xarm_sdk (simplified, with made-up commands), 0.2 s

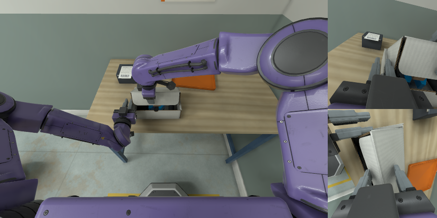R 529 56 145, 34 0 -94, 94 0 34, 60. L 527 171 95, 99 -1 -15, 0 -100 1, 15. Base. Head 0 54. Camera 120 -1 602, 58 0 -81, 0 -100 0
right.set_servo_cartesian([529.1, 56.4, 144.7, 160.0, 0.0, 89.8])
right.set_gripper_position(544)
left.set_servo_cartesian([526.7, 171.4, 94.6, 177.5, -81.6, 2.3])
left.set_gripper_position(135)
base.move(0.0, 0.0, 0.0)
head.move(-0.1, 54.4)

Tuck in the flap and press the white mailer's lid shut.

right.set_servo_cartesian([527.7, 56.6, 128.1, 152.7, 0.3, 89.8])
right.set_gripper_position(541)
left.set_servo_cartesian([527.7, 172.5, 86.7, 179.9, -80.2, -0.1])
left.set_gripper_position(137)
base.move(0.3, 0.0, 0.0)
